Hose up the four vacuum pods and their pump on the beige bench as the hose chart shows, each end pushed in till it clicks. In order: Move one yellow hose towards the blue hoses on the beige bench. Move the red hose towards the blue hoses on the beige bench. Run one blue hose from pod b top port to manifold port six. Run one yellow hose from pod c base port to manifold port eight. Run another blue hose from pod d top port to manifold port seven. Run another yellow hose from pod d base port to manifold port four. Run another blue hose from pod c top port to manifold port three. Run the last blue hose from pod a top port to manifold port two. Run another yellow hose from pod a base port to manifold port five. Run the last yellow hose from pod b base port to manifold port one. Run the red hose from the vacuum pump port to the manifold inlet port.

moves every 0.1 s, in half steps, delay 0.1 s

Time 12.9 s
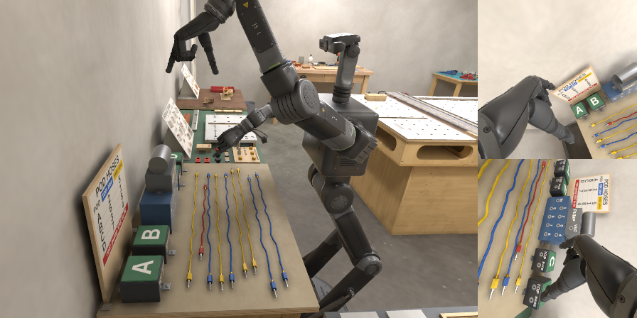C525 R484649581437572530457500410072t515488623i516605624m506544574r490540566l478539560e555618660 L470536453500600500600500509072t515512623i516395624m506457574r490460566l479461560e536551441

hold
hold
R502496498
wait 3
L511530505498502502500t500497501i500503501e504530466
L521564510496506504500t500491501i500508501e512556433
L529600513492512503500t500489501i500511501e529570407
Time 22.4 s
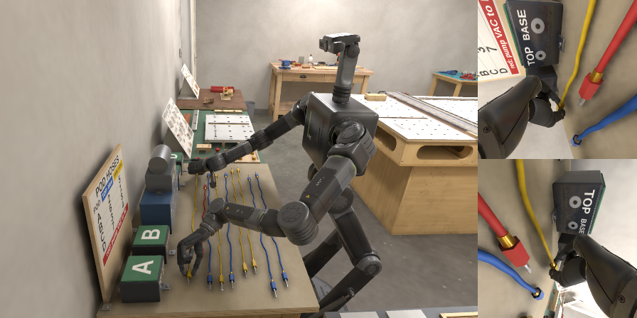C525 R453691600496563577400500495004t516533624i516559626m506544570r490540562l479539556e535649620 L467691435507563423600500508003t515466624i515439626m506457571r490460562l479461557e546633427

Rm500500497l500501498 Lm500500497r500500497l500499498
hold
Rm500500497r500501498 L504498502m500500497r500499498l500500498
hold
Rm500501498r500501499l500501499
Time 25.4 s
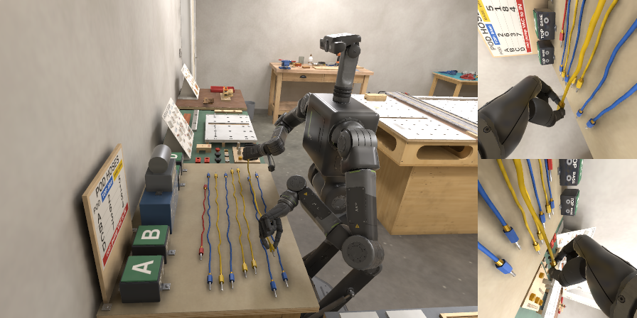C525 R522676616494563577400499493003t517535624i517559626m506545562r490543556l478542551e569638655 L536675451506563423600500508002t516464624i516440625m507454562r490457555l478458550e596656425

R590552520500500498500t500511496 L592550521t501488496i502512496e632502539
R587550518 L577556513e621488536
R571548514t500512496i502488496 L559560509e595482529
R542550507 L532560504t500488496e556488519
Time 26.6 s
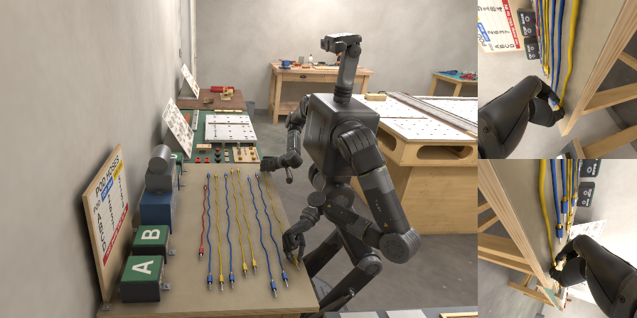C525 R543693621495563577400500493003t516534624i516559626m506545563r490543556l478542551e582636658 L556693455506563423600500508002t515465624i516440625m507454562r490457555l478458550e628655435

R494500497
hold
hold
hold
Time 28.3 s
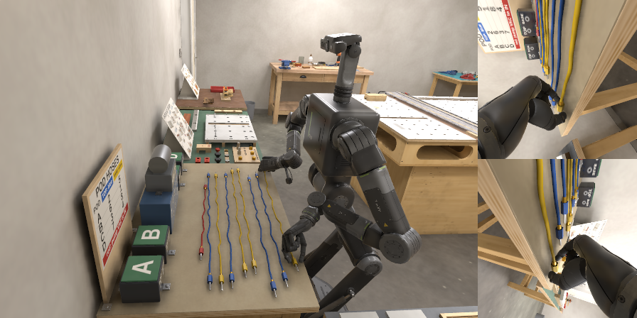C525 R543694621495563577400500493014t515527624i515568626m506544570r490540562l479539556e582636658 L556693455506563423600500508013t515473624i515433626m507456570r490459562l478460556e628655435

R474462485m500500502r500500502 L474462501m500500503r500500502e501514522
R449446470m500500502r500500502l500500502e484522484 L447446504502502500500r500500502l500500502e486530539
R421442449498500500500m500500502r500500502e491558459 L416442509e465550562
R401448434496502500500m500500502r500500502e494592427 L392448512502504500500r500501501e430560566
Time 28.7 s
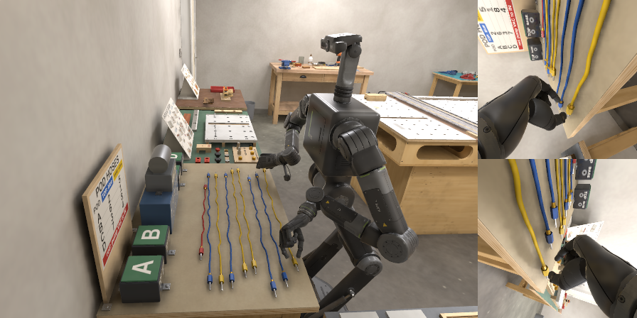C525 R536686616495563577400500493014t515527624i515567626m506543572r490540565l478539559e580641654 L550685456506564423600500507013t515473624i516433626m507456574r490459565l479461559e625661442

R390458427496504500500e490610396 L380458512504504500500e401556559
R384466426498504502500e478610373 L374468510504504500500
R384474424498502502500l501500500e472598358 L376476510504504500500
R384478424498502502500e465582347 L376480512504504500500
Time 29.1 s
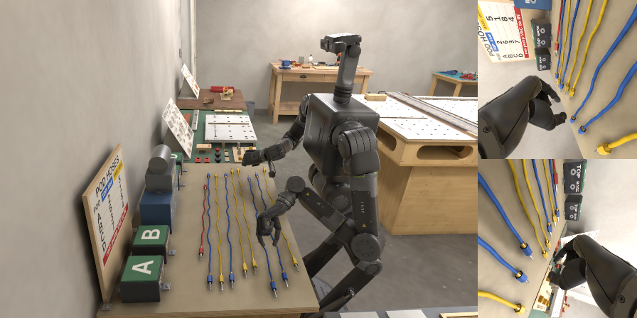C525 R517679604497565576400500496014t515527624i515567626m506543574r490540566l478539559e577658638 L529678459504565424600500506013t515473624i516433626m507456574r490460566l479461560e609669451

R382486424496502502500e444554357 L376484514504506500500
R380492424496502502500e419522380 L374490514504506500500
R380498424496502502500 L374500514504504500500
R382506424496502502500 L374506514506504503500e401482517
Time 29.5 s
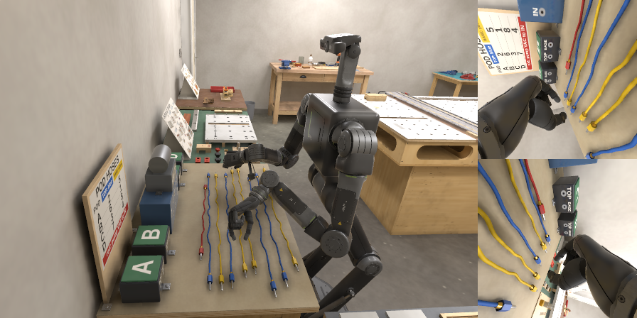C525 R491676588499568574400500498014t515527624i515567626m506543574r490540566l479539559e561669605 L501675462502567426600499502013t515473624i516433626m507456574r490460566l479461560e581671460

R390518427496502502500 L382518513506506503500e411476506
R401528434498502502500 L396528510e421470489
R429540452498502502500 L427542508e449478492
R457542471 L457544503502502502500
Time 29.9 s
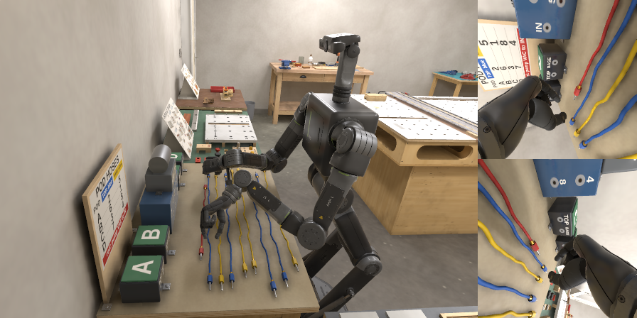C525 R470680574501569572400501501014t515527624i515567626m506543574r490540566l479539559e547665591 L478679465501569427600499500013t515473624i516433626m507456574r490460566l479461560e564666460

R483530488 L484530502
L500510502
hold
hold
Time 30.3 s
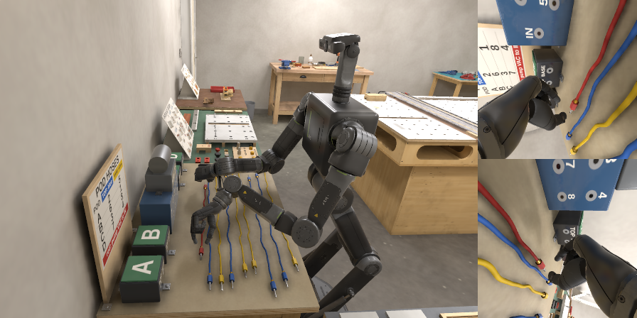C525 R466685571501569572400501501014t515527624i515567626m506543574r490540566l479539559e547664589 L474684465500569428600500499013t515473624i516433626m507456574r490460566l479461560e564666460

hold
hold
R502498502
R504498502
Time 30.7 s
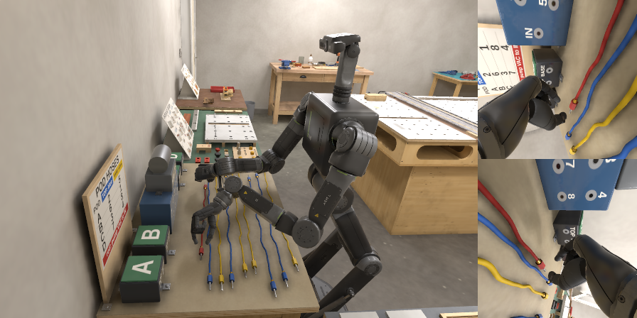C525 R466685571501569572400500501014t515527624i515567626m506543574r490540566l479539559e547664589 L474685465499569428600500499013t515473624i516433626m507456574r490460566l479461560e564666460

R506498503
hold
hold
hold
R504514498506488501500 L498516500494494499500e490496497
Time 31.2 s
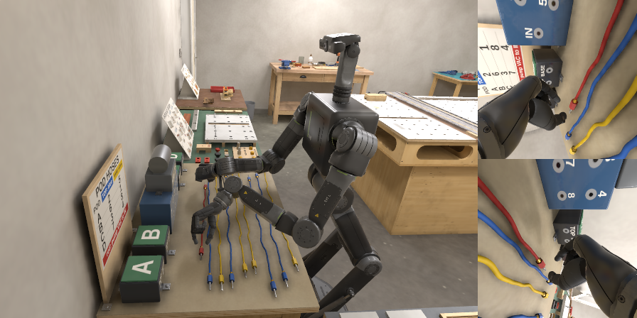C525 R467685572501569572400500501014t515527624i515567626m506543574r490540566l479539559e547665589 L474685465499569428600500499013t515473624i516433626m507456574r490460566l479461560e564666460

R507530495510478501500 L496532500490490499500e480492496
R504538496512482501500 L498538500488492501500e486494498
R496530500510490501500 L500534500490496501500
R488520499506494501500 L502528500
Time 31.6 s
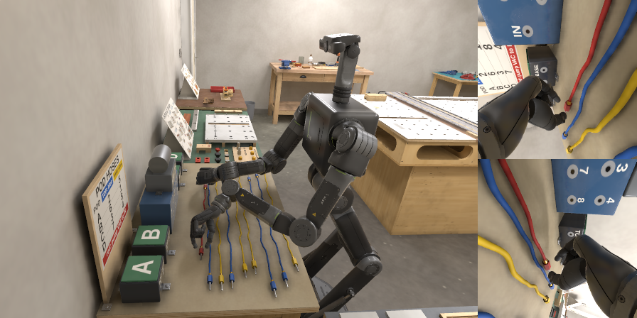C525 R467690571492565576400500490014t515527624i515567626m506543574r490540566l479539559e550666592 L474690465503564424600500504013t515473624i516433626m507456574r490460566l479461560e562665460

R480512498502494500500 L502522502498500500500
R474504497500492500500 L502510500
R476502497500492500500t500500501
R490502499500496500500
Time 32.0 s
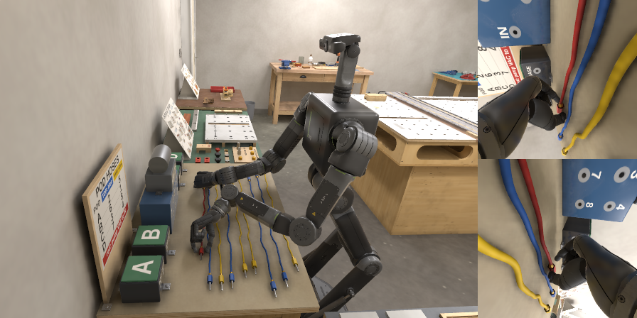C525 R463693571490563577401500486014t515526624i515567626m506543574r490540566l479539559e548665592 L474694465503563422600500504013t514473624i515434625m507456574r490460566l479461560e562665461

R506502501500502500500
R512504499500500500500t500501500
R508506499 Li500499500
hold
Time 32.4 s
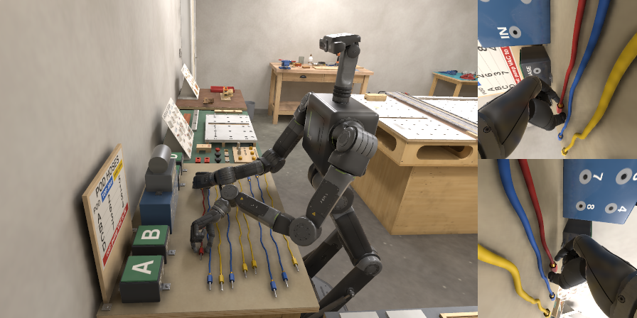C525 R463694571489563577401500485014t515526625i515567626m506543574r490540566l479539559e548665592 L474694465503563422600501504013t514473624i515434625m507456574r490460566l479461560e562665461

R502504500500498500500
Ri500499500 Lt502501501
Rt501500500
Rt502500500
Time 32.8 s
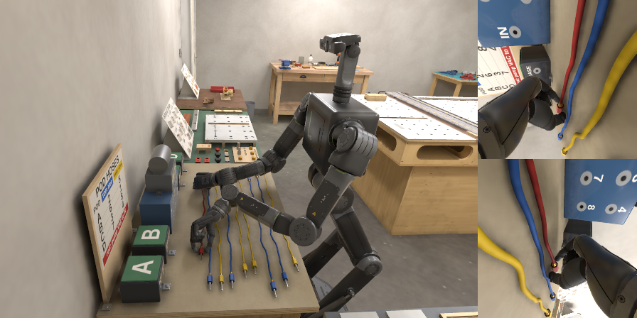C525 R463694571487563577401500484013t514527625i515568626m506543574r490540566l479539559e549665593 L474694465503563422600501504013t514473624i515433625m507456574r490460566l479461560e562665461

Rt501506500i501494500 Lt501495500i500505500
Lt501494500
Ri501493500 Lt501493500
Rt501506500i501491499 Lt501494500i501507500
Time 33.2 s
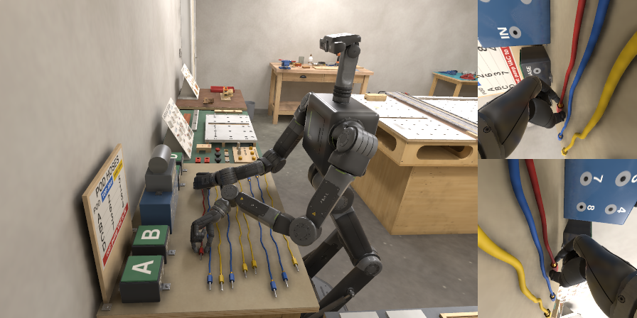C525 R463694571487563577401500484009t514531625i515566626m506543574r490540566l479539559e549665593 L474694465503563422600500504009t514469625i515435626m507456574r490460566l479461560e562665461

Rt501505500i501491499 Lt501494500i501507500
Rt501505500i502490499 Lt501494499i501508499
Rt501504499i501492498 Lt501495498i501507498
Rt501510497i502487496m500500498r500500498l500500499 L502504498500500498500t501489496i502513495m500500498r500499498l500500498
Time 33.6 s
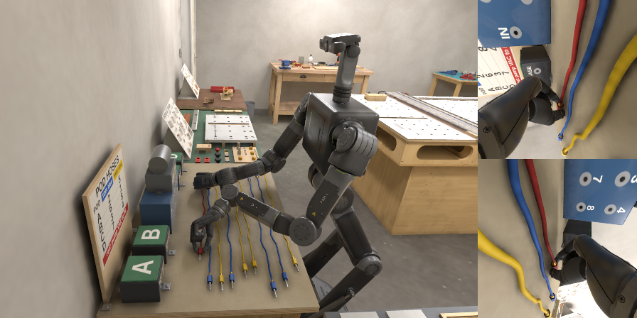C525 R463694570487563577401499484004t514534625i515563627m506543574r490540566l479539559e549665593 L473694465503563422600501504004t514465625i515437627m507456574r490460566l479461560e562665461

Rt502515494i503481493m500500497r500500497l500500497 Lt502484494i503518493m500500497r500500497
R504504502t502516494i503481493 Lt502484494i503519493l501500497
R504502502t502517494i504480493m500500497r500500497l501500497 L504500500m500500497r500500497
R504496502m500500497r500500497l501501498 L504496500t502485495m500500497r500500497l501499497
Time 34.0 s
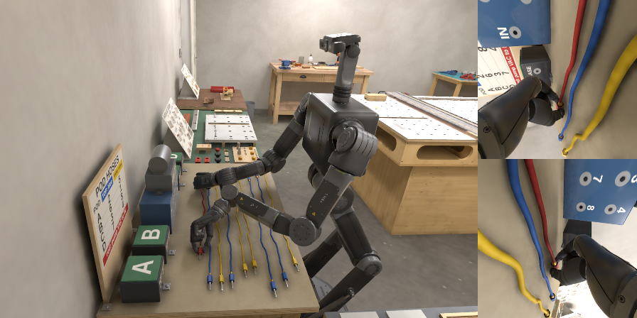C525 R463694571487563577401499484002t515535624i515561626m507543571r490540563l479539557e549665593 L473694465503563422600501504002t515464624i515437626m507456571r490460563l479461557e562665461

R502490502m500500497l501501498 L504490500i503518494m500500497r500500497
R502484500m500500497r500500497l500500498 L502482500t501487496i503515495m500500497r500500497l500500498
R502482500t501515495i501484494m500500497l500500498 L502480500t500491497i502510497m500500497r500500497l500500498
Rt501510497i500489496m500500497r500501497l500500498 Lt499492498i501508498m500500497r500499498l500500498
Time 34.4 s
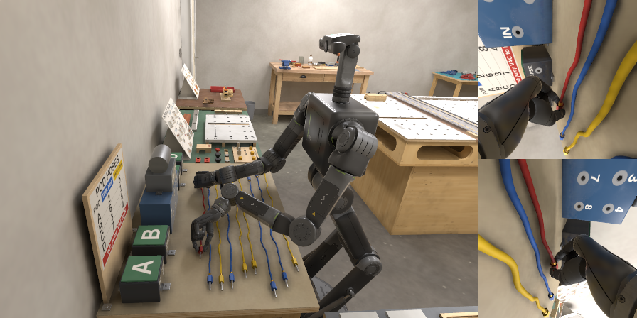C525 R463692571487563577401500484002t515535624i517561626m507544567r490540560l479540554e549665593 L474692465503563422600500504002t516465624i516439625m507456567r491460559l479460554e562665460

Rt501509497i500490497m500500497l500501498 Lm500500497l500499498
Rm500501498
Rt500509497r499501499l500501499 Lr499498499
hold
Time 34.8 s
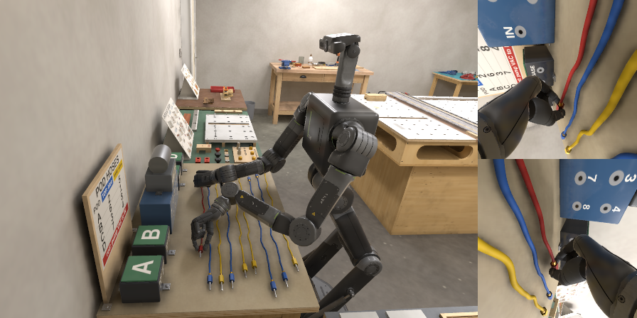C525 R463691571487563577401500484003t516534624i516561626m507544564r490541558l479541552e548665593 L474691465503563422600500504003t515465625i515439626m507456564r491459558l479459552e562665460

R504494500t500511497i502489497 L504492500t500490496i502510497
R514470502500502500500t500515495i502486495r500501499 L514468502t500486495i502513496l500499500
R530442505i502485495 L528442503i502514495r500499499l500499499
R551420508500504500500t500515495m500500499r500501499 L549422508500498500500m500499499
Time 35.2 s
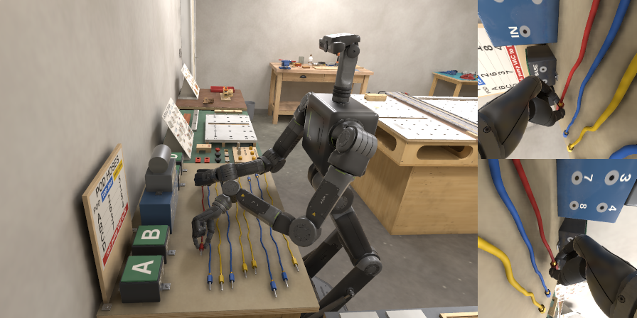C525 R464688571488563577401500484003t516534624i516560626m507545564r490542557l478541552e549665593 L475688465503563422600500504002t515465624i515439626m507456564r490458557l478459552e562665460

R571418510500504500500t500517495i503484495e516506522 L569418510t500485495i502515495
R593442513500504500500t500520493i503481493 L589442514t501482494i503517494
R609474516500504500500t501522492i504478492 L605474516t501479492i503520492e568526506
R619496518t501524490i504475490 L615496517t501477491i504523491e597538529
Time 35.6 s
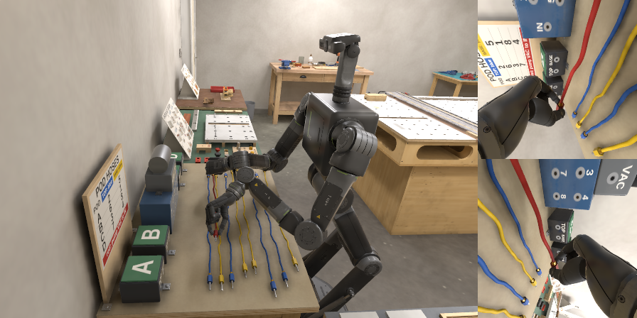C525 R479675573489563577401500486002t516535625i515560626m507545563r490543556l478541551e552667597 L489675467503563423600500505002t515464624i515439625m507455563r490457556l478458551e567667458

R619502518502504500500t502527488i505473488l500501499e589528514 L617502515498496500500t502474489i505525489e602532528
R621506516502506498500t502529487i503471486e593524513 L617504515t502472488i505527488e587516498
R619508516e580512525 L615506517e575504480
R617510515e572504538 L613510515500498498500e579500479
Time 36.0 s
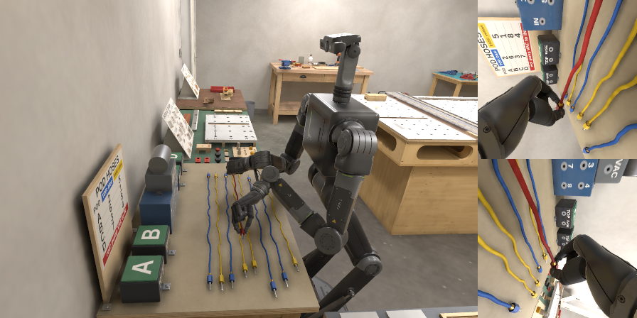C525 R503675576491563577401500488001t515536624i516560626m507545563r490543556l478542551e569672601 L512675470504563422600501506002t515464624i516440625m507455563r490457556l478458551e585672460

R617514515500504500500e576502539 L613514517e584498485
R617520515e582498536 L611522517e588494486
R609530514500506498500e582492536 L605530516e586488484
R593550513 L589550512498496500500e580484483
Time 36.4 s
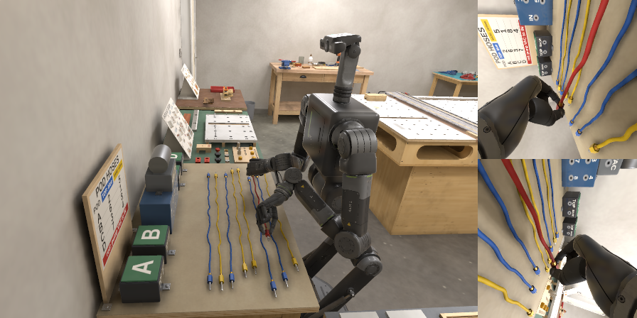C525 R526678579492564577401499490001t515536624i516560626m507544563r490543556l478542551e584672609 L535678473505563423600500506002t515464624i517440625m507455563r490457556l478458551e602672456

R573566510502504498500 L569566510
R540568507t503522491i504478491m500501499r500501499e529488527 L540570507500498498500
R514558502t503524490i504476490e496492522 L516558502e512492483
R500534500t503526489i501473488e485496512 L500534500e494496485
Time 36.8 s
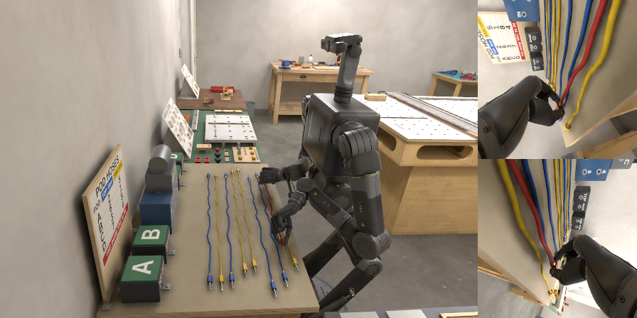C525 R539690581494563578400500492000t514537624i524558626m507545562r490543556l478542551e596669616 L548690474506563423600500508002t515464624i517440625m507455563r490457556l478458551e615669453

R498514500t509526488i497472485 Lt502479492i502520492m500500499r500500499
Ri503471486m500500501 Lt502487496i501513496
Rt512520492i503479491 Lt502484494i503516494
R500500500t509514496i501487496 Lt501486496i502514496
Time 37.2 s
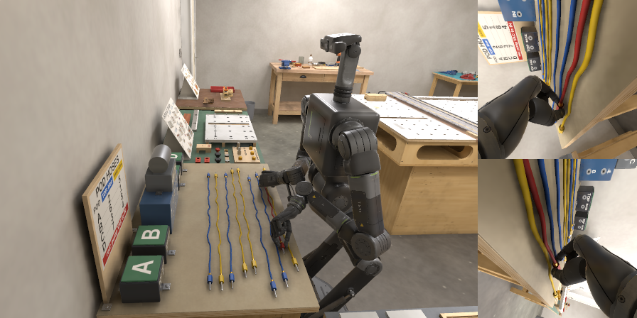C525 R539693581494563578400500492001t512536624i516559626m507545562r490543555l478542550e594669617 L547693474506563423600500508003t515465625i515440625m507455562r490457556l478458551e614668451

Rt504514496i502485495 L498500500t501486495
Rt503513496i503486495r500500501 Lt501487496i502513496m499500501r500500501
Rt502506498i501492497m500500502r500498503l500500502 Lt500494497i501507497m499501504r500501503l500501501
Rt502496500i499502499m500499505r500498507l501497505 Lt500504499i500498499m500503506r500501504l501502506
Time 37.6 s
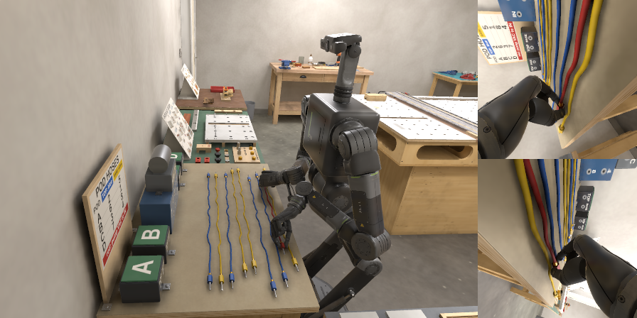C525 R539693581494563578400500492002t513536624i516560626m507545563r490543556l478542551e594669617 L547693474506563423600500508003t515465625i515440626m507455563r490457556l478458551e614668451

Rt502491500i499507499m500497508l501498506 Lt500508500i500494500m500501509r500502508
Rt503491500m499499508r500499504 Lt500508500i499493500m500500507r500501504l500501504
Rt503491501i499506500r500500502l500500502 Li499493500l500500502
Rt503493501i499502500m500500502r500500502l500500502 Lt500502500i499495500m500500502r500500502l500500502
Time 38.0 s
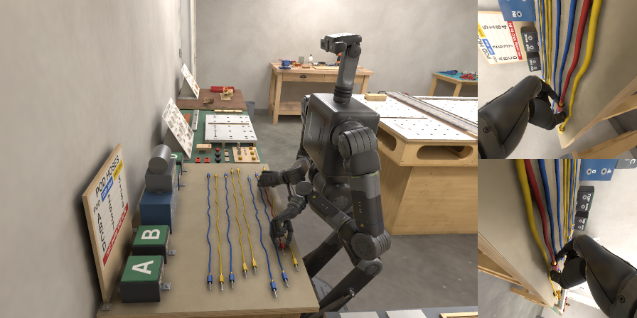C525 R539693581494563578400500492010t513530624i515566625m506543572r490541563l479540557e594669617 L547693474506563423600500508012t515473624i515434625m506456572r490459563l478460557e614668451

Rt504494501m500500502r500500502 Li500499500m500500502r500501503
R498498500i500499500r500500502 L498498500i500501500l500500502
R498492500l500500501e508500497 L498492500r500500502e509500507
R496482500t504496501r500499501e519502488 L494480499e516502518
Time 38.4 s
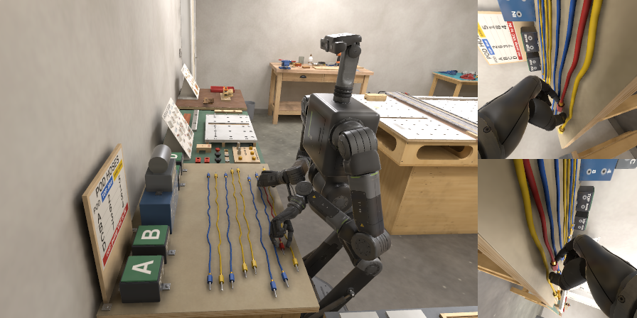C525 R539693581494563578400500492015t514525624i515567625m506543574r490541565l478540558e594669617 L547693474506563423600500508014t515474624i515432625m506456574r490460565l478460559e614668451

R488462499t503498500r500499501l500499501e527506475 L486462500l501501501e522506535
R478444499t500502500e529510461 L478444499e520510551
R470432499t498504500l501499501e526512449 L472432499e517512562
R472438499e520510448 L472436497e509510559
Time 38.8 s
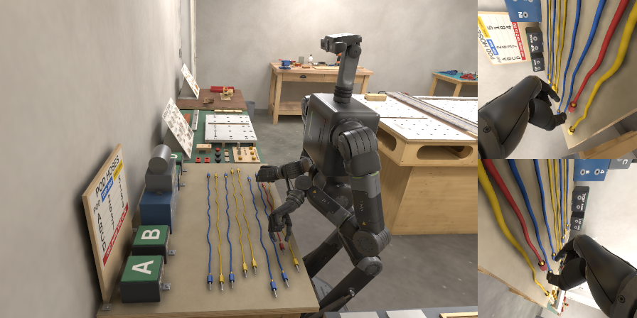C525 R536685580494563577400500492016t517524625i515567625m506543574r490540566l478539559e599670613 L545685474506563423600500508014t515474624i515433625m506456574r490460566l479461560e618669457

R482462498e512506467 L482462498e504504537
hold
R498498500
hold
